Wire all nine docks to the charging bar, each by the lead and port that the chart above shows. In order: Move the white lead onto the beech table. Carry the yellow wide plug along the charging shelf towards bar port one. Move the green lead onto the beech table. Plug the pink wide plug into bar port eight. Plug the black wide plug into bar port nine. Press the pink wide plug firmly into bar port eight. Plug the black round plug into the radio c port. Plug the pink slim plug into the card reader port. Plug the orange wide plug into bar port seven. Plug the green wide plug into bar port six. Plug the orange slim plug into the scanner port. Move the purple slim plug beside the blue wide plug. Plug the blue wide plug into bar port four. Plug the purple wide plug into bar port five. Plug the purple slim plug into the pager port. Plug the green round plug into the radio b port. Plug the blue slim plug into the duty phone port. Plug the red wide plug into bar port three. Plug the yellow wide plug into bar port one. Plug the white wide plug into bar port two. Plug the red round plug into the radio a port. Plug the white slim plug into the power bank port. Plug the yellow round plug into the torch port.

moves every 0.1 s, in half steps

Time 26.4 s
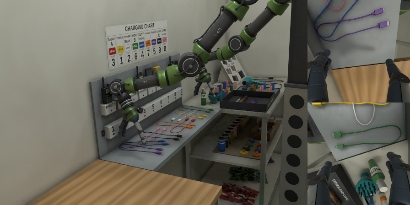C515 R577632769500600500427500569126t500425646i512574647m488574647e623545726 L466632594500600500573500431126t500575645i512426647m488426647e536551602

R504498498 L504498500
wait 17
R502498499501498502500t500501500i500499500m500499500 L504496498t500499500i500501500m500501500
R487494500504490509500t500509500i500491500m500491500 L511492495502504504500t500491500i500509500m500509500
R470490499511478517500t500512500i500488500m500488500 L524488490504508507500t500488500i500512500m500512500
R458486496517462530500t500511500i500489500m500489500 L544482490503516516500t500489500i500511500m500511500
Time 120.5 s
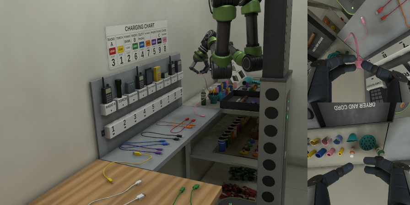C515 R606601804480597511452500412021t500480630i512518631m488518631e637571705 L565593740496597524403503475009t500513628i512486630m488488631e580568650

L478610513507444486500
L466606511507444484500
L455602511509446484500
L443596510511452483500
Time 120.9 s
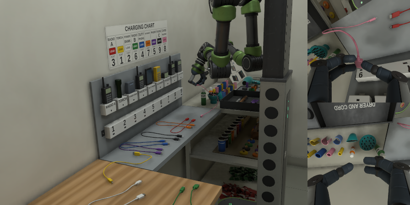C515 R606601804480597511452500412021t500480630i512518631m488518631e637571705 L559611743496596527417512445009t500513628i512486630m488488631e578568652

L434590508515456485500
L426580507517464484500
L422572506518470486500
L426558505516476487500
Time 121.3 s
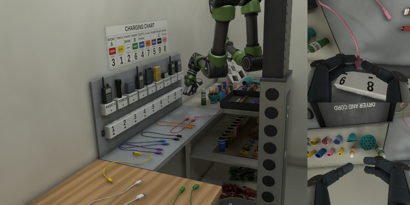C515 R606601804480597511452500412021t500480630i512518631m488518631e637571705 L549625745498594533432523430009t500513628i512486630m488488631e574567653

L435546503514482489500
L451530502511488492500
L465520501507492494500
L482510500t500489495m500514489
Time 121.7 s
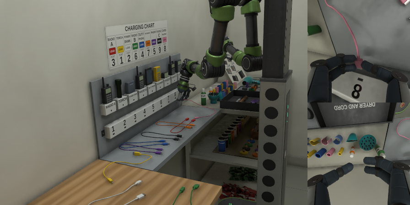C515 R606601804480597511452500412021t500480630i512518631m488518631e637571705 L538633746500592540442533426009t500513628i512486630m488488631e570566654

L491504498t500493498i500512491m500511491
hold
hold
Li500512492m500511492
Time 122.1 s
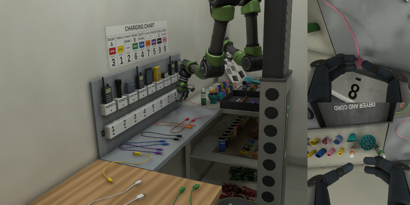C515 R606601804480597511452500412021t500480630i512518631m488518631e637571705 L536634746500591541443534425010t500514629i512486629m488488630e570566654

hold
hold
hold
L500498500
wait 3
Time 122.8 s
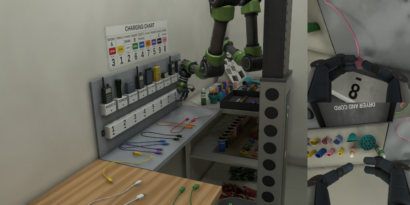C515 R606601804480597511452500412021t500480630i512518631m488518631e637571705 L536634747500591541443534425010t500515629i512486629m488488630e570566655

L494488501494498511500
L487480505488496521500
L482474510483496526500t500491496i500511493
L483478508485496524500
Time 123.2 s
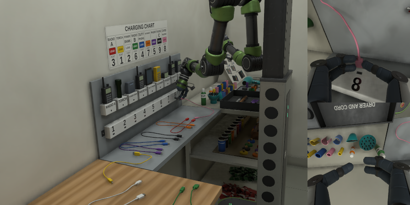C515 R606601804480597511452500412021t500480630i512518631m488518631e637571705 L534631748490593534441522422010t500515629i512486629m488488630e570565658

L487486507
L490496502497498507500
L495500503
L496500501502500500500
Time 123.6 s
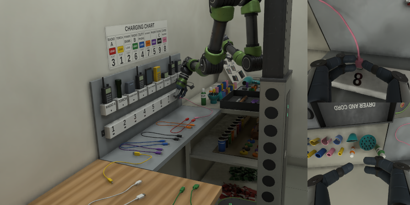C515 R606601804480597511452500412021t500480630i512518631m488518631e637571705 L532630749485594532441517421010t500515629i512486629m488488630e570563661

L498500500
L495502497
L496500499
L496498501
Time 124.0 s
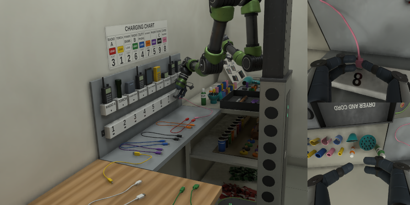C515 R606601804480597511452500412021t500480630i512518631m488518631e637571705 L531630749485593532441518421010t500515629i512486629m488488630e569563661

L495496503502500500500
L492496502505500497500t500488493i500512492m500512492
L490496502513500493500t500486492i500513491m500513491
L490498500515500493500t500485490i500515490m500514490
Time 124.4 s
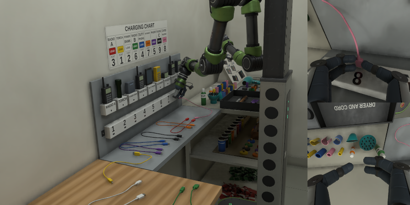C515 R606601804480597511452500412021t500480630i512518631m488518631e637571705 L531630750488593536441522422010t500514628i512486629m488488630e569564661

L490498502498500502500t500486492
L493498504480500512500
L493496504484500510500m500515490
L491498504498498502500
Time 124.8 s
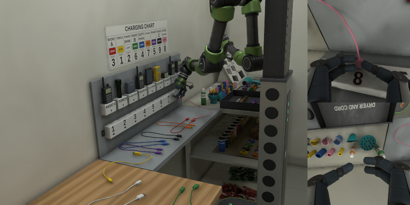C515 R606601804480597511452500412021t500480630i512518631m488518631e637571705 L531630750484594530440515421010t500514628i512486629m488488630e569562664

R498500498 L490498502507498496500
hold
hold
hold
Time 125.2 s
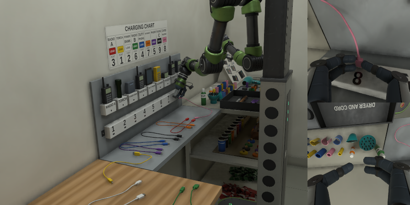C515 R606601804480597511452500412021t500480630i512518631m488518631e637571705 L531630750486593533441519421010t500513628i512486629m488488630e569563662

hold
L489498504498500502500
L485498507496500503500
L480498510496500503500
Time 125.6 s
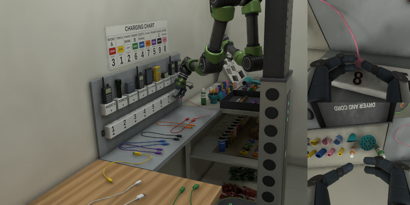C515 R606601804480597511452500412021t500480630i512518631m488518631e637571705 L531630750485594532441517421010t500514628i512486629m488488630e569563663

L476498513t500484488i500513494m500514492
L476498513
hold
hold
